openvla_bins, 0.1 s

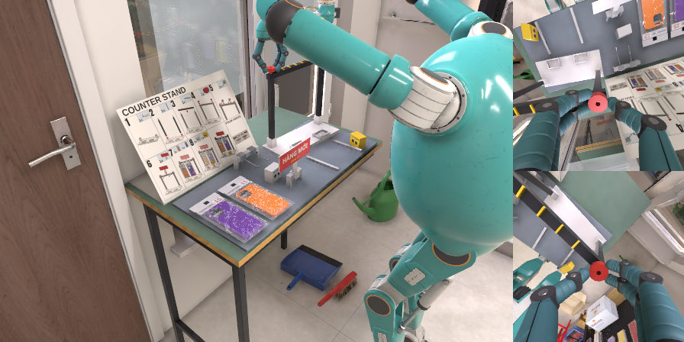R 233 -425 1346, 2 83 55, -3 -55 83, 21, tips 0 -20 146, 12 19 147, -12 16 147. L 44 -325 1210, 3 83 56, -88 29 -38, 21, tips 0 20 145, 12 -17 147, -12 -19 147. Base. Camera 713, -3 -83 -55

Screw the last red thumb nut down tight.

128 128 128 128 132 131 10 128 132 127 128 125 127 128 126 127 128 128 128 129 134 132 10 128 124 127 128 131 127 128 131 127 128 128 128
